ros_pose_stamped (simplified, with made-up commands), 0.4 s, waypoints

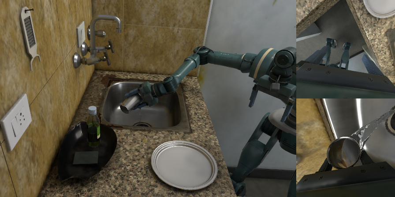R 509 -622 884, 60 -61 -52, -34 38 -86, 67. L 347 -64 1059, 0 0 -100, 0 -100 0, 110. Camera 1224 161 1554, -62 -58 -52, -71 70 7
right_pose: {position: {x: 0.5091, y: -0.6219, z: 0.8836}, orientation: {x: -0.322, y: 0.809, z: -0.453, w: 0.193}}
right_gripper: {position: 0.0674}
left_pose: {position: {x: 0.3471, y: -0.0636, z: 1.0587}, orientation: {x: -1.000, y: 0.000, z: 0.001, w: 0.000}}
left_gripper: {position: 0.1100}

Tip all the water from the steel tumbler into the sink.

right_pose: {position: {x: 0.5086, y: -0.6211, z: 0.8835}, orientation: {x: -0.075, y: 0.867, z: -0.380, w: 0.314}}
right_gripper: {position: 0.0576}
left_pose: {position: {x: 0.3468, y: -0.0634, z: 1.0590}, orientation: {x: -1.000, y: 0.000, z: 0.001, w: 0.000}}
